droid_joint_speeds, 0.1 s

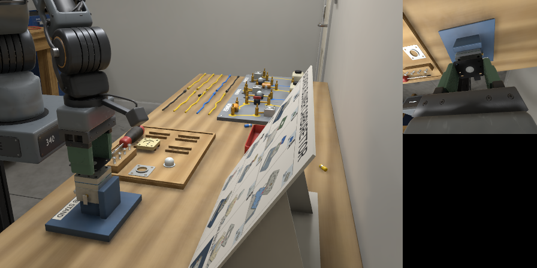R joints 38 26 108 0 46 -34, 404 -268 935, 0 0 -100, -6 -100 0, 52. Torso joints 504. Base. Camera 707 -832 1221, -18 92 -36, 98 20 1

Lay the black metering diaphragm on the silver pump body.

[0.00, 0.04, 0.02, 0.00, -0.05, 0.00, 0.46, 0.000, 0.000, 0.000, 0.00]
